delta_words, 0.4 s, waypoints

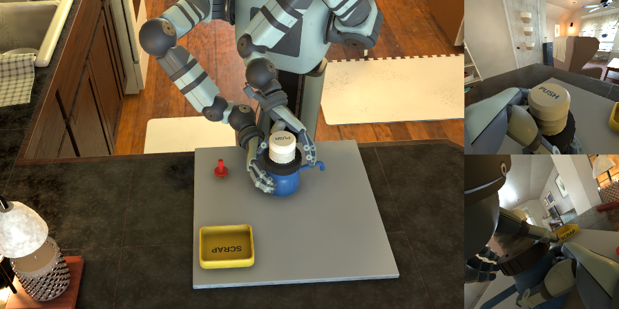R 89 833 800, 81 17 -56, -57 -2 -82, 73, tips 13 -3 105, 17 83 105, 3 82 107, -11 82 104. L 94 785 799, -23 71 -66, -95 0 32, 81, tips 6 21 98, 19 -97 101, 3 -99 104, -11 -101 98. Base. Camera 1799, -2 69 72, 100 3 0

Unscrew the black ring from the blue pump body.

R down 1 tipaway 1 close 14t500527501i499487501m501485499r501495500 L left 1 cw 10t500503499i500500500m500500500 B500500500
